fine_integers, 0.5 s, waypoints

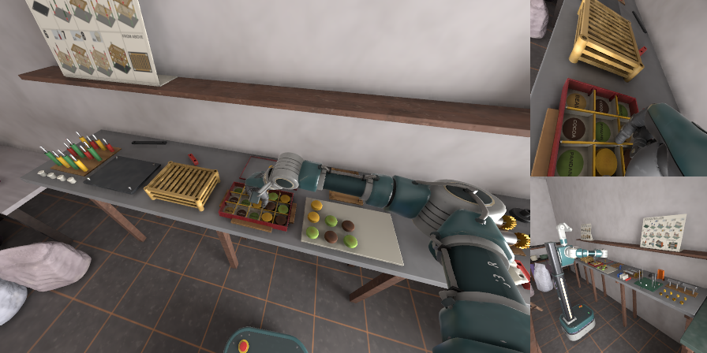R 499 94 40, 0 -1 -100, 56 83 -1, 27, tips 15 18 124, 15 75 125, 6 44 70, -10 41 60, -22 39 55. Base. Head 9 46. Camera 134 10 542, 69 10 -72, 15 -99 0
49950,9401,4023,9170,30034,-132,2665,1470,1776,12428,1541,7527,12550,630,4355,6958,-1024,4130,6011,-2164,3925,5523,0,0,0,1487,7984

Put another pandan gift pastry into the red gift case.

49008,6091,5896,9435,29957,-135,2746,1484,1677,12428,1544,7565,12548,629,4351,7423,-1017,4119,6412,-2064,3825,5823,-6,0,0,1480,7983
